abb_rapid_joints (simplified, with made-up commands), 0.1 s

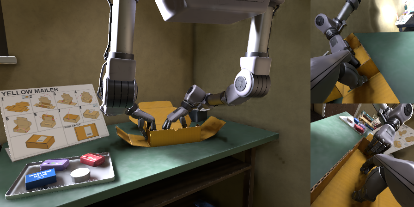R joints -5 -4 81 -146 75 86, 340 -34 788, 1 1 -100, 9 100 1, 62, tips 16 8 125, 24 85 125, 5 85 125, -14 84 122, -36 83 109. L joints -4 6 81 -133 84 78, 325 107 803, -2 -7 -100, 7 100 -7, 0, tips 16 -40 124, 21 -52 124, 5 -52 125, -11 -52 122, -29 -50 110. Torso joints 570. Base. Camera -532 334 1109, 94 -29 -17, -30 -95 -3
T_ROB_R: MoveAbsJ [-4.7,-4.4,80.7,-146.0,75.1,85.7], v10, fine, tool0;
T_ROB_R: g_MoveTo 61.8;
T_ROB_R: Set_thumb [15.6,8.1,124.7];
T_ROB_R: Set_index [23.9,84.9,125.3];
T_ROB_R: Set_middle [5.0,85.0,125.4];
T_ROB_R: Set_ring [-14.1,84.5,121.8];
T_ROB_R: Set_little [-35.7,83.5,109.2];
T_ROB_L: MoveAbsJ [-3.7,6.3,80.6,-132.7,84.3,78.4], v10, fine, tool0;
T_ROB_L: g_MoveTo 0.0;
T_ROB_L: Set_thumb [16.2,-40.4,123.5];
T_ROB_L: Set_index [20.9,-52.0,124.2];
T_ROB_L: Set_middle [5.0,-52.3,125.1];
T_ROB_L: Set_ring [-11.2,-51.7,122.1];
T_ROB_L: Set_little [-28.6,-49.8,109.7];
Set_torso [570.2];
Set_base [0.0,0.0,0.0];

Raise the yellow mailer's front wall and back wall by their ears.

T_ROB_R: MoveAbsJ [-5.4,-3.4,84.6,-143.8,77.8,85.5], v200, fine, tool0;
T_ROB_R: g_MoveTo 22.5;
T_ROB_R: Set_thumb [16.9,39.9,119.2];
T_ROB_R: Set_index [22.9,67.9,123.8];
T_ROB_R: Set_middle [5.0,76.3,123.8];
T_ROB_R: Set_ring [-13.7,80.5,121.8];
T_ROB_R: Set_little [-35.0,80.9,109.2];
T_ROB_L: MoveAbsJ [-2.4,5.8,78.2,-133.5,84.0,78.1], v100, fine, tool0;
T_ROB_L: Set_thumb [20.2,-74.3,104.8];
T_ROB_L: Set_index [19.8,-36.3,116.6];
T_ROB_L: Set_middle [5.0,-42.1,119.7];
T_ROB_L: Set_ring [-10.3,-43.9,118.3];
T_ROB_L: Set_little [-28.3,-49.8,109.7];
Set_base [0.0,-0.1,0.0];
